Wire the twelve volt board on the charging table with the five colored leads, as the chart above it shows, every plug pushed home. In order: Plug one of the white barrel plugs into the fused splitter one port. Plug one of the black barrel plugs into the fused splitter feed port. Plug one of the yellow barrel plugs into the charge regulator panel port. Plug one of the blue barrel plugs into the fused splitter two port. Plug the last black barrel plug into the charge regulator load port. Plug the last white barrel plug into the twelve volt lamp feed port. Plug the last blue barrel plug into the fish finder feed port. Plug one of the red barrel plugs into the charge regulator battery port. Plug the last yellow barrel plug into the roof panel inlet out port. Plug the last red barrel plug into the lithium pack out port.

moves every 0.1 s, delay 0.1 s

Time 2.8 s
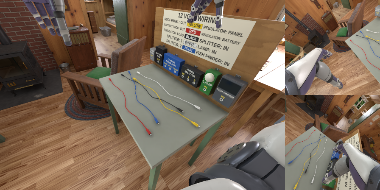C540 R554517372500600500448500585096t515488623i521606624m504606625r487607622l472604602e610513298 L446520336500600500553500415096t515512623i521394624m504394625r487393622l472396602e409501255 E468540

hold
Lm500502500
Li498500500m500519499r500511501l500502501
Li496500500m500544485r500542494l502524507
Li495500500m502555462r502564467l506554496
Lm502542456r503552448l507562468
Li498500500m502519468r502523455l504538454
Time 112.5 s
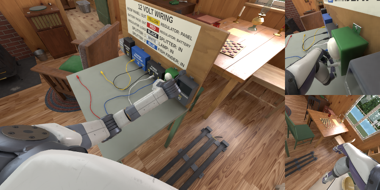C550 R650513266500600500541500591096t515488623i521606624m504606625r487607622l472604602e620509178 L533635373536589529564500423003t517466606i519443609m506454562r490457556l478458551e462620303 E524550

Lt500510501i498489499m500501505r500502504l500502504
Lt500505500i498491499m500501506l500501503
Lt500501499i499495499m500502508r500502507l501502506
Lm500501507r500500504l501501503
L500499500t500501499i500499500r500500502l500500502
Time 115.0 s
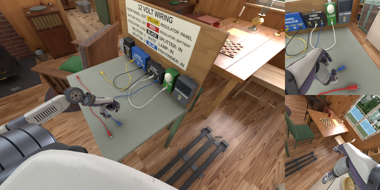C550 R650514266500600500541500591096t515488623i521606624m504606625r487607622l472604602e621510178 L460641330533587464430497429016t517475606i517431607m506456574r490460566l479461559e377592267 E524550

L503512496500508496500
hold
hold
hold
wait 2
L506507495500500501500
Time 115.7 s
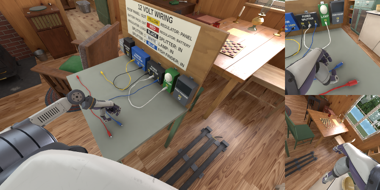C550 R650514266500600500541500591096t515488623i521606624m504606625r487607622l472604602e620510178 L460645328534586461423500436016t517475606i517431607m506456574r490460566l479461559e379595266 E524550

L512513490
L513516490
L510517493
L506517495
L503515497
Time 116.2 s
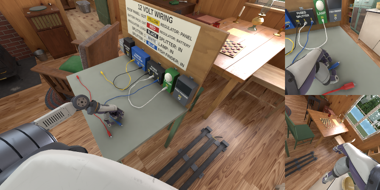C550 R650514266500600500541500591096t515488623i521606624m504606625r487607622l472604602e620509178 L465651325533586460423500436016t517475606i517431607m506456574r490460566l479461559e381598266 E524550

L502509499
hold
Lt499495500i500504500
Li500504501
Lt500495500
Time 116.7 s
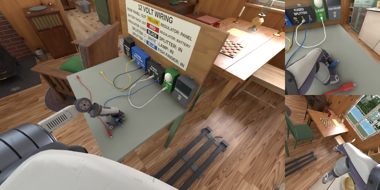C550 R650514266500600500541500591096t515488623i521606624m504606625r487607622l472604602e620510178 L466655324533586461423500436016t518475606i517432607m506456574r490460566l479461559e382600265 E524550

Li501504501
Li501505500
Lt499503500
Li500505500
Li500504501
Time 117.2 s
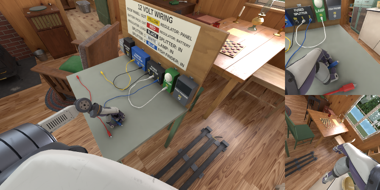C550 R650514266500600500541500591096t515488623i521606624m504606625r487607622l472604602e620510178 L466655324533586461423500436008t518470606i518438607m506456574r490460566l479461559e382600265 E524550

Li500504501
Li500504501
Li500505500
Li500505500
Li501505500
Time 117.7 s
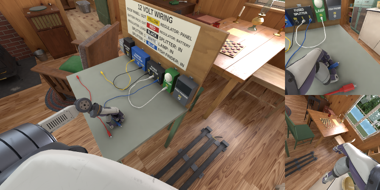C550 R650514266500600500541500591096t515488623i521606624m504606625r487607622l472604602e620510178 L466655324533586461423500436007t518473606i519444608m506456574r490460566l479461559e382600265 E524550

Lt500494499i501505497m500500499r500500499l500499499
Lt501487496i502510493m500500497r500500497l500500498
Lt501482493i503513489l501500497
Li503514489m500500497r500500497l501500497
Lt501484492i503519488m500500497r500500497
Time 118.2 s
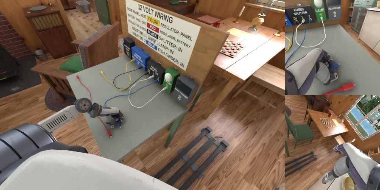C550 R650514266500600500541500591096t515488623i521606624m504606625r487607622l472604602e620510178 L466655324533586461423500436002t518468606i520446608m506456571r490460563l479461558e382600265 E524550

Li504519488m500500497r500500497l500500498
Lm500500497r500500497l500500498
hold
Lt502485491m500500497r500499497l500499498
hold
hold
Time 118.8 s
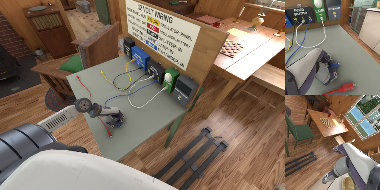C550 R650514266500600500541500591096t515488623i521606624m504606625r487607622l472604602e620510178 L466654324533586461423500436001t518467606i519446609m507456567r490460559l479461554e382600265 E524550

L502497501m500499498r499499499l500499498
L504489501500498501500
L506480502500493501500t501487492m500499498r500499499
L509475502500488501500t500492495i503515490m500499498r500499499l500499499
L520475503500481501500t500496497i502511493
